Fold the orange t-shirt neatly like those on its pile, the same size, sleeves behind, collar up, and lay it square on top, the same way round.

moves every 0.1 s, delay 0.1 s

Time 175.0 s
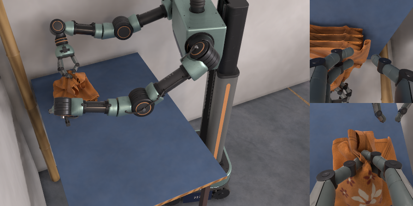C544 R398759573528576442410500457000t500495643i512507649m488516644e459726628 L392774530474570567407500464027t500524645i512479646m488480646e484743511

R501495504 L490499512
R501496504499500500500 L491499513499501500500
R501496504499500500500 L491499513
R501496504499500500500 L491498515
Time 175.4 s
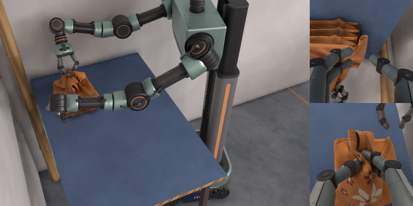C544 R398758575528576441410500457000t500495643i512507649m488516644e458725629 L387774535475570567407500465029t500524645i512477646m488477647e480737514

R501496504 L492499514500500500500
R502497503499500500500 L494498514
R502497503 L495498514499501500500
R502498503 L496498513
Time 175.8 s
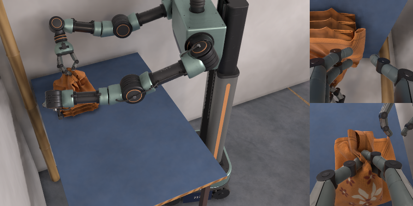C544 R397757576528575440409500458000t500495643i512507649m488516644e458725630 L383775541475570567406500465029t500524645i512477646m488477647e476730517

R502497503 L497498512
L499498512
R502498502 L500497510
L502498506
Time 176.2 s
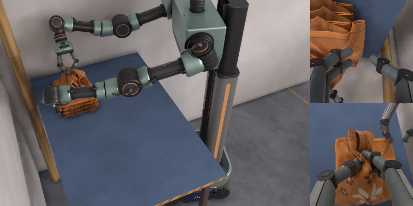C544 R397756577528575440409500458000t500495643i512507649m488516644e458725630 L381774545476571566406500466029t500524645i512477646m488477647e474725519

hold
hold
hold
hold
hold
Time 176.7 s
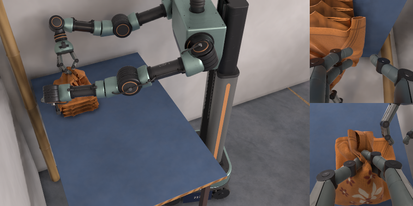C544 R397756577528575440409500458000t500495643i512507649m488516644e458725630 L381774546476571566406500466029t500524645i512477646m488477647e474725520

R503498500
L504499500
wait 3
L502499502500498500500
L502500504500497500500
